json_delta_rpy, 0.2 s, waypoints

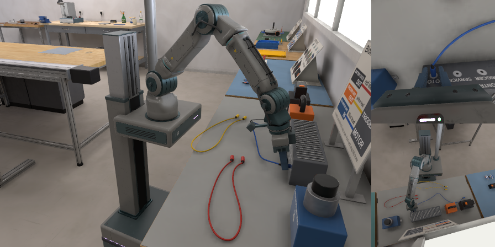R 633 -179 58, 28 3 -96, -13 99 -1, 28. Base. Camera 660 -1007 566, -39 81 -43, 90 43 0

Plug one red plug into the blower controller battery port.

{"arm": {"position": {"x": -6.5, "y": -0.8, "z": 8.2}}}
